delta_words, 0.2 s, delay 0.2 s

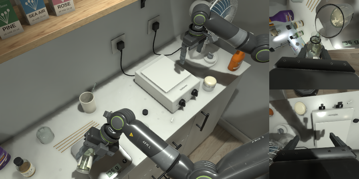R 250 677 762, 0 100 0, -75 0 -66, 110. L -180 732 296, -64 70 -30, 75 65 -10, 45. Camera 868, -1 77 64, 100 1 0

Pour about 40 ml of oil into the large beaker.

R right 0 tipaway 0 L down 9 near 2 tipaway 16 tipright 3 close 11
